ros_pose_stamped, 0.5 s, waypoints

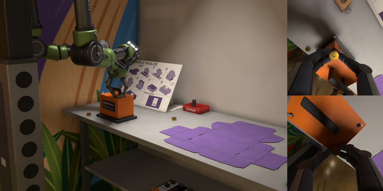R 381 -63 946, 1 0 -100, 72 -70 0, 17, tips 0 -17 145, 12 17 146, -12 16 146. L 466 61 945, 0 0 -100, 69 -72 0, 17, tips 0 17 145, 12 -17 146, -12 -17 146. Base. Camera -584 -1236 1285, 68 70 -22, 72 -70 1
right_pose: {position: {x: 0.3814, y: -0.0626, z: 0.9456}, orientation: {x: 0.921, y: 0.389, z: 0.003, w: 0.000}}
right_gripper: {position: 0.0168}
right_thumb: {thumb_x: 0.0000, thumb_y: -0.0173, thumb_z: 0.1445}
right_index: {index_x: 0.0115, index_y: 0.0166, index_z: 0.1460}
right_middle: {middle_x: -0.0115, middle_y: 0.0165, middle_z: 0.1462}
left_pose: {position: {x: 0.4662, y: 0.0612, z: 0.9450}, orientation: {x: -0.928, y: -0.372, z: -0.001, w: 0.002}}
left_gripper: {position: 0.0169}
left_thumb: {thumb_x: 0.0000, thumb_y: 0.0167, thumb_z: 0.1445}
left_index: {index_x: 0.0115, index_y: -0.0172, index_z: 0.1463}
left_middle: {middle_x: -0.0115, middle_y: -0.0174, middle_z: 0.1462}
base: {forward: 0.0000, left: 0.0000, turn_left: 0.000}

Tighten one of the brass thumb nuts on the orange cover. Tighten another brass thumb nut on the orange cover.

right_pose: {position: {x: 0.3828, y: -0.0625, z: 0.9464}, orientation: {x: 0.997, y: -0.076, z: 0.001, w: -0.002}}
right_gripper: {position: 0.0000}
right_thumb: {thumb_x: 0.0000, thumb_y: -0.0052, thumb_z: 0.1399}
right_index: {index_x: 0.0115, index_y: 0.0068, index_z: 0.1425}
right_middle: {middle_x: -0.0115, middle_y: 0.0055, middle_z: 0.1428}
left_pose: {position: {x: 0.4644, y: 0.0597, z: 0.9458}, orientation: {x: -0.996, y: 0.093, z: -0.001, w: 0.000}}
left_gripper: {position: 0.0000}
left_thumb: {thumb_x: 0.0000, thumb_y: 0.0058, thumb_z: 0.1407}
left_index: {index_x: 0.0115, index_y: -0.0065, index_z: 0.1431}
left_middle: {middle_x: -0.0115, middle_y: -0.0084, middle_z: 0.1426}
